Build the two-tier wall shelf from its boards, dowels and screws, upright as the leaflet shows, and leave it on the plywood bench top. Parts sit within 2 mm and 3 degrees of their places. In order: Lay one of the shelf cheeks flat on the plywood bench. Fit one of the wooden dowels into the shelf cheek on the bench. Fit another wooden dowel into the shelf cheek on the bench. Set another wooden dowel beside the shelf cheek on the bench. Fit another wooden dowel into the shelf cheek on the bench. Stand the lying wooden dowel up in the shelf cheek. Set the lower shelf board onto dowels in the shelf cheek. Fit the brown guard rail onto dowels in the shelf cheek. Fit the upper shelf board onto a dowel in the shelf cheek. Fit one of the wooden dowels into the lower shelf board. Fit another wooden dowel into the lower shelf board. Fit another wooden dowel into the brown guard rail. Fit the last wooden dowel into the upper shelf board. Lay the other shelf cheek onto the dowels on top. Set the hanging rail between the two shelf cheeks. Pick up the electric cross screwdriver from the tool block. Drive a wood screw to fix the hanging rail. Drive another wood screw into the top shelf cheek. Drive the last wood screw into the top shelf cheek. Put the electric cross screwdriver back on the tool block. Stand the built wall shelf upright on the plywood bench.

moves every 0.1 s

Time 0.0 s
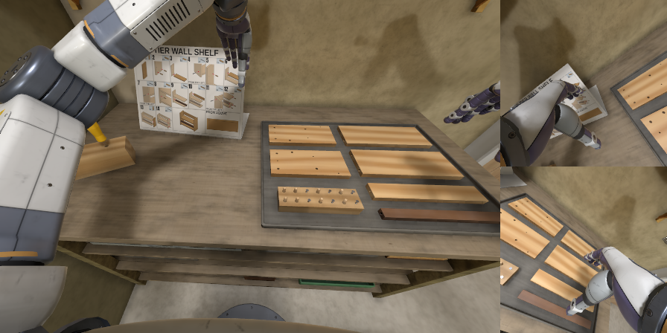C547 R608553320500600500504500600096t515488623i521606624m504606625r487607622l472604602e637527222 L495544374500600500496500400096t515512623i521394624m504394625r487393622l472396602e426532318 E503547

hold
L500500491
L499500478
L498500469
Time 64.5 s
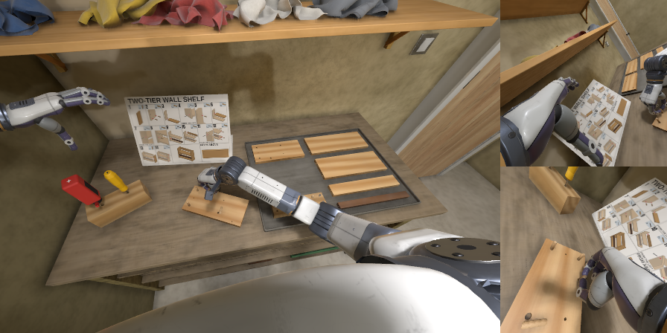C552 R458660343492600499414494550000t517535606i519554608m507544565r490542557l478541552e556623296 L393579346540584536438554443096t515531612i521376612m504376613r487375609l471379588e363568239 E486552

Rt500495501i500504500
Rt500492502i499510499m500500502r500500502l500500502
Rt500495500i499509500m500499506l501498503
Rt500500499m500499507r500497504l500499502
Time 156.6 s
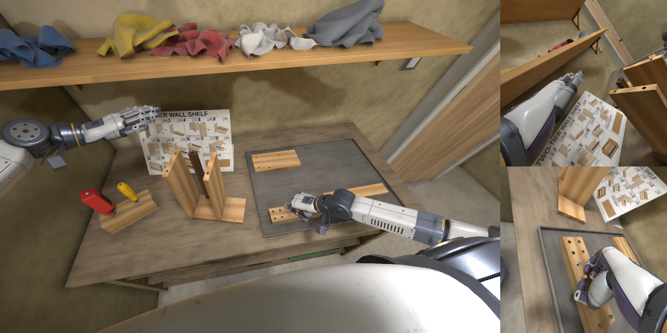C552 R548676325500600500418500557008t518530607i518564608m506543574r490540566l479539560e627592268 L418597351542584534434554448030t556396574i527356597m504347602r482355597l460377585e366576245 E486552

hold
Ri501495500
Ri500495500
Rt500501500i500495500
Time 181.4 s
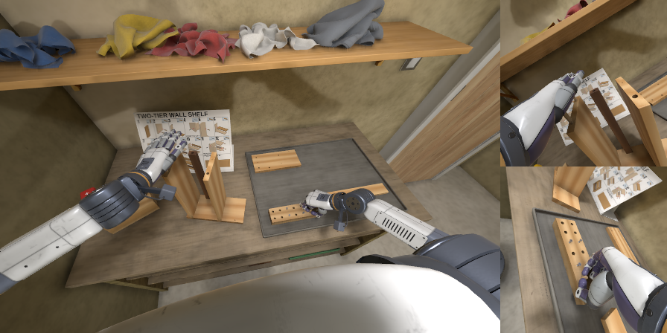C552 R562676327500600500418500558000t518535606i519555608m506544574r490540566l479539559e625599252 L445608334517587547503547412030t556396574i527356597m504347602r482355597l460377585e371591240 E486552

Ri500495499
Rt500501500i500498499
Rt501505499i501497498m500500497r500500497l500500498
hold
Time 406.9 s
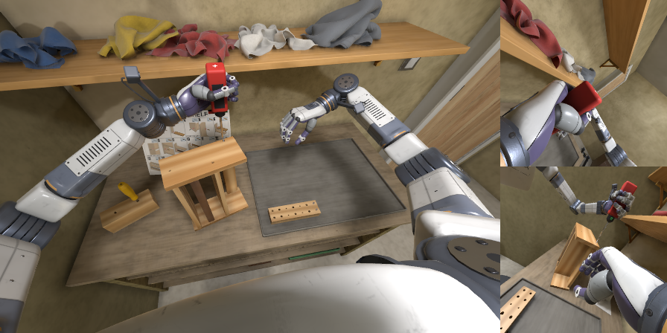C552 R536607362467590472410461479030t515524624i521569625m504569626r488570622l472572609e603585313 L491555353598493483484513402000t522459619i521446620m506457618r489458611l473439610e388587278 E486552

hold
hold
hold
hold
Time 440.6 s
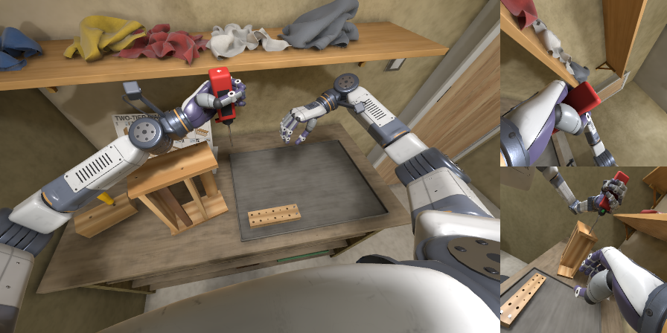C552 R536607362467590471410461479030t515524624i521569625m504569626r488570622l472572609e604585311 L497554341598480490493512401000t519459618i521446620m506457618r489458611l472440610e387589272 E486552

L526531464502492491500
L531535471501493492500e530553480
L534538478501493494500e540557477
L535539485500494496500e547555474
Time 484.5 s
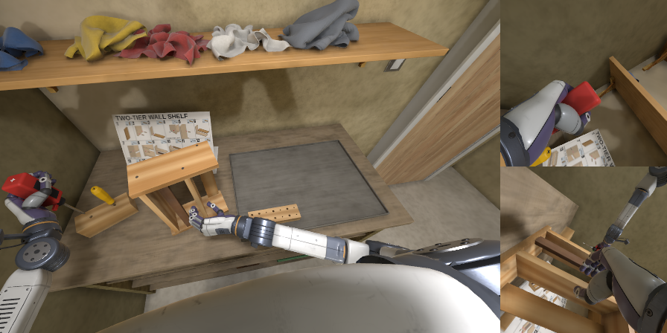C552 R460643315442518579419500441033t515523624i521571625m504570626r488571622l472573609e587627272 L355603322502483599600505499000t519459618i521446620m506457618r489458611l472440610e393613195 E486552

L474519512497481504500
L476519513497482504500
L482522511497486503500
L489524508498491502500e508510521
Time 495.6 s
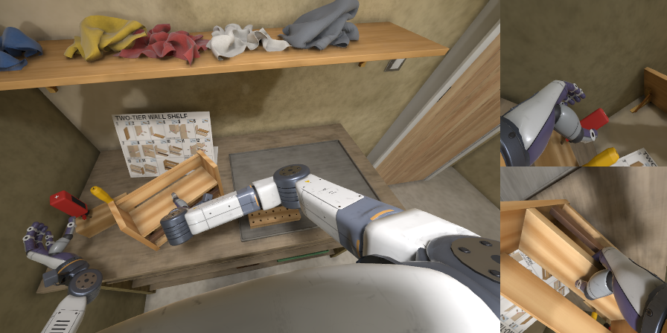C552 R431649329436517575523597498009t517535623i520560626m504558626r487557621l473557609e530603314 L351635299475487596596511527071t515496624i521411625m504411625r487410622l473412610e402617187 E486552

Rt500497500i500503500m500503500r500503500l500503500
Rt499496499i500505499m500505499r500505500
Rt498488500i500510499m500512499r500508499l500515500
Rt498490501i500509499r500510500l499513500
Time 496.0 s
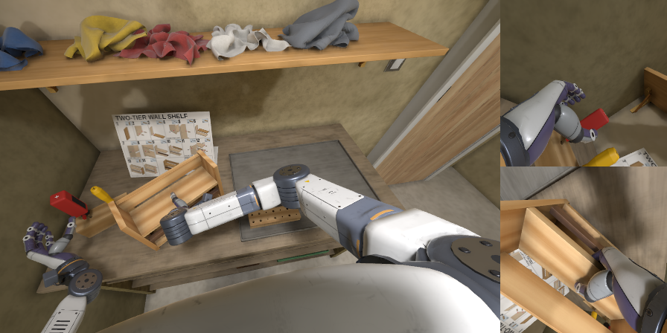C552 R431649329436517575523597498022t517529623i521567626m504565625r487563621l473563609e530603314 L351635299475487596596511527071t515496624i521411625m504411625r487410622l473412610e403617187 E486552

Rt499494501i500504500m500505500l500510500
Ri500499500
hold
hold
R501500500499500500500
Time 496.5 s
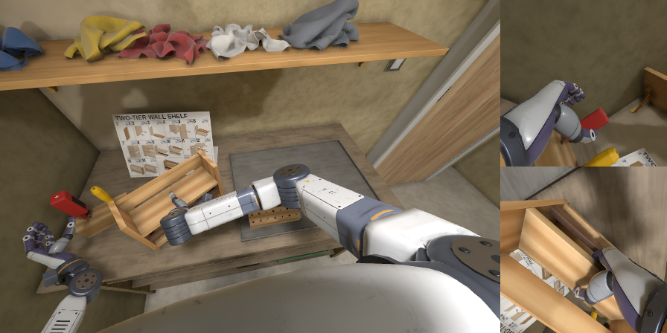C552 R431649329436517575523597497032t516523624i521570626m504570625r487570621l473573609e529603314 L351635299475487596596511527071t515496624i521411625m504411625r487410622l473412610e403617187 E486552

R501500500498500502500
R501500501496499504500
R502500500495498506500
R505499498494498506500
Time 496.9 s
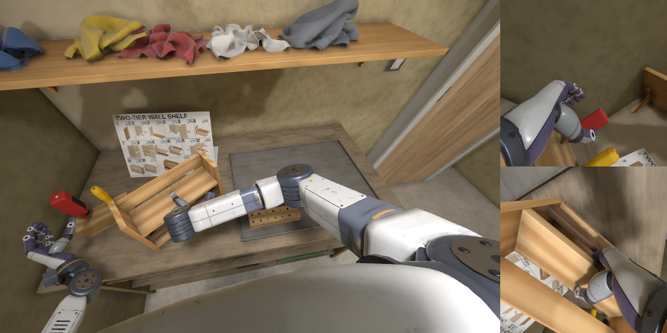C552 R432649329434517573518598493032t516523624i521570626m504570625r487570621l473573609e533603315 L351635299475487596596511527071t515496624i521411625m504411625r487410622l473412610e403617188 E486552

R509498493494499506500
R514497488496499504500
R517497483
R517498481500500501500
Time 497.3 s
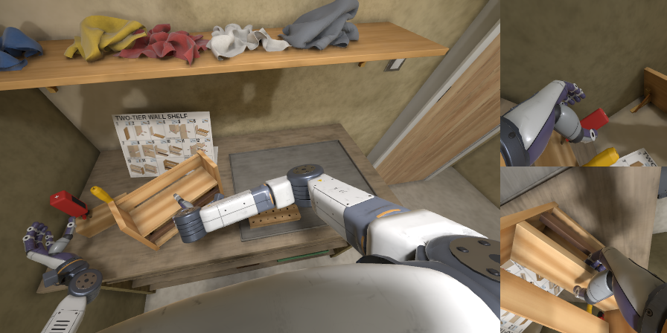C552 R437648324432518571512598487032t516523624i521570626m504570625r487570621l473573609e540604315 L351635299475487596596511527071t515496624i521411625m504411625r487410622l473412610e402617187 E486552

R517498482
R521496479
R527493476
R531487478
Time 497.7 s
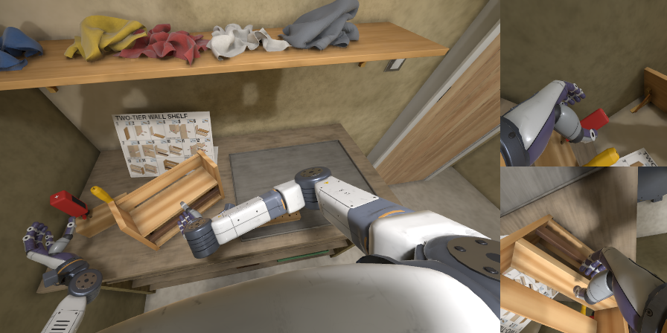C552 R446646315432518571512598487032t516523624i521570626m504570625r487570621l473573609e546607315 L351635299475487596596511527071t515496624i521411625m504411625r487410622l473412610e403617187 E486552

R533481486
R533477492
R532476495
R527479496
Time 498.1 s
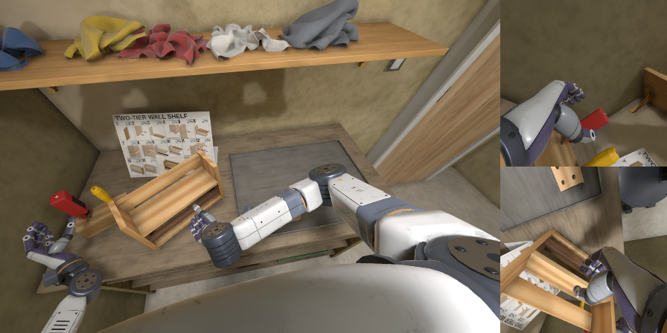C552 R460637311432518571512598487032t516523624i521570626m504570625r487570621l473573609e556605317 L351635299475487596596511527071t515496624i521411625m504411625r487410622l473412610e402617187 E486552

R519484497
R510492499
R503497500
hold
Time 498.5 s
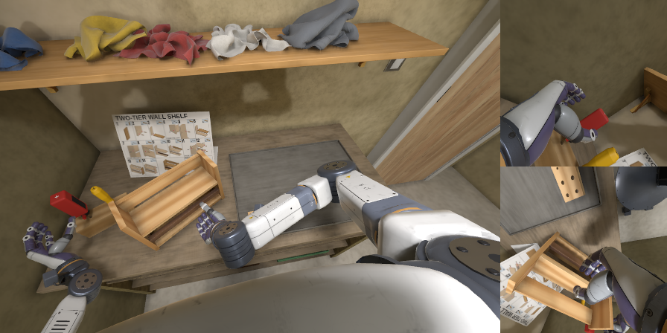C552 R465633310432517571512598487032t516523624i521570626m504570625r487570621l473573609e560603318 L351635299475487596596511527071t515496624i521411625m504411625r487410622l473412610e402617188 E486552

hold
hold
hold
hold
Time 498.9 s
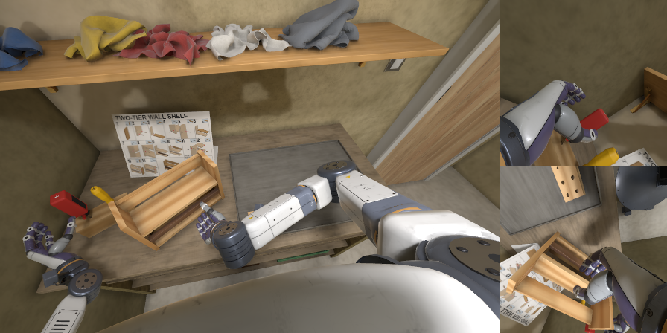C552 R465633310432517571512598487032t516523624i521570626m504570625r487570621l473573609e560603318 L351635299475487596596511527071t515496624i521411625m504411625r487410622l473412610e402617187 E486552

hold
hold
hold
hold
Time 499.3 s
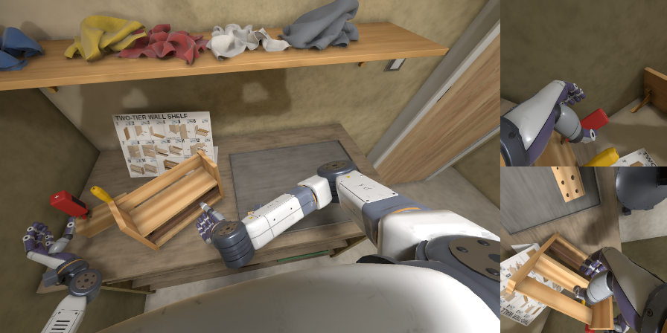C552 R465633310432517571512598487032t516523624i521570626m504570625r487570621l473573609e560603318 L351635299475487596596511527071t515496624i521411625m504411625r487410622l473412610e402617187 E486552

done
